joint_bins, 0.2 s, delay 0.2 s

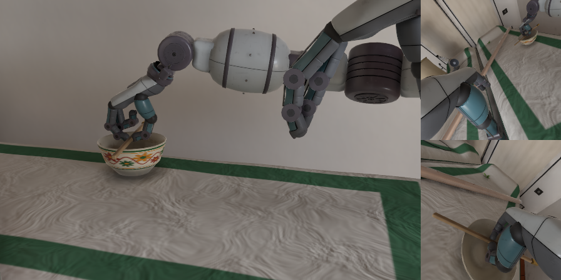R joints 131 17 -63 33 59 -61 7, 1180 -235 79, 2 -3 -100, 100 10 2, 0, tips 24 44 132, 27 70 134, 9 56 78. L joints 140 65 -61 133 78 -97 64, 660 232 267, 0 0 -100, -100 0 0, 119, tips 22 14 152, 30 -130 154, 6 -130 154. Torso joints 59. Camera 688 724 375, 28 -92 -27, -96 -29 0

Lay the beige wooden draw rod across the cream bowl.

128 129 128 129 128 128 129 0 128 127 128 128 129 128 128 128 128 128 128 128 128 128 128 128 255 128 128 128 128 128 128 128 128 128 128
